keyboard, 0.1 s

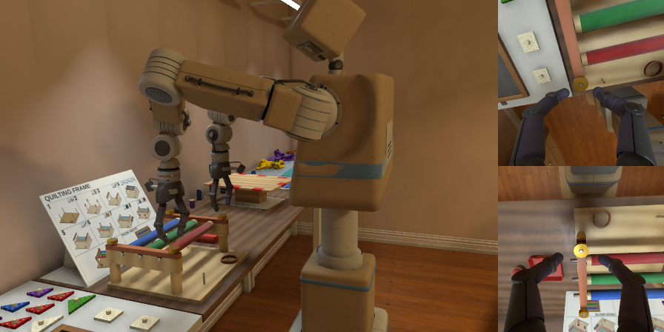R -101 367 1307, 0 100 0, -45 0 -90, 55, tips 0 -36 146, 0 35 147. L -212 367 1028, 0 100 0, 52 0 85, 36, tips 0 27 146, 0 -26 147. Base. Camera 548, -1 18 98, 100 3 0

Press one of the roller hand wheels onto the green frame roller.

-
